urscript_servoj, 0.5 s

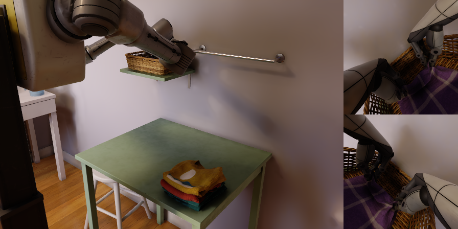R joints 64 9 -54 70 22 -64 54, 788 122 367, 17 10 -98, 94 28 19, 0, tips 17 41 136, 26 55 136, 6 58 136, -11 53 131. L joints 40 28 -17 91 33 -71 15, 787 237 367, 17 -10 -98, -94 27 -19, 0, tips 17 -40 134, 27 -53 135, 6 -56 135, -11 -53 132. Torso joints 906. Base. Camera -352 -831 662, 72 59 -36, 64 -77 0
servoj([1.1230, 0.1536, -0.9505, 1.2255, 0.3899, -1.1187, 0.9427]) # right
rq_move(255) # right
set_thumb([0.017, 0.041, 0.136]) # right
set_index([0.026, 0.055, 0.136]) # right
set_middle([0.006, 0.058, 0.136]) # right
set_ring([-0.011, 0.053, 0.131]) # right
servoj([0.7053, 0.4951, -0.2930, 1.5899, 0.5811, -1.2454, 0.2557]) # left
rq_move(255) # left
set_thumb([0.017, -0.040, 0.134]) # left
set_index([0.027, -0.053, 0.135]) # left
set_middle([0.006, -0.056, 0.135]) # left
set_ring([-0.011, -0.053, 0.132]) # left
set_torso([0.906])
set_base([0.000, 0.000, 0.0000])

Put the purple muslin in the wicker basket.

servoj([1.1188, 0.1568, -0.9557, 1.2313, 0.3582, -1.1069, 0.9522]) # right
rq_move(177) # right
set_thumb([0.015, 0.027, 0.134]) # right
set_index([0.025, 0.074, 0.135]) # right
set_middle([0.006, 0.075, 0.135]) # right
set_ring([-0.011, 0.074, 0.132]) # right
servoj([0.7001, 0.4928, -0.2916, 1.5942, 0.5666, -1.2223, 0.2530]) # left
rq_move(178) # left
set_thumb([0.015, -0.026, 0.134]) # left
set_index([0.025, -0.075, 0.136]) # left
set_middle([0.007, -0.075, 0.135]) # left
set_ring([-0.011, -0.074, 0.131]) # left
set_base([0.000, 0.000, 0.0004])
